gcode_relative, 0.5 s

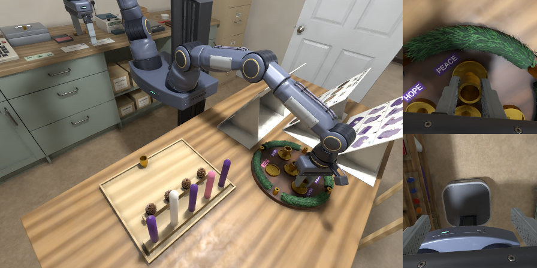R 373 -58 336, 0 0 -100, 0 -100 0, 110. L 103 830 58, 0 0 -100, 74 -67 0, 28. Base. Camera 667 812 643, -55 -46 -69, -70 71 9

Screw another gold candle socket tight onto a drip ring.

T2 G91 G1 X-0.1 Y0.2 Z-0.2 A-0.3 B0.7 C-59.7 S0.2
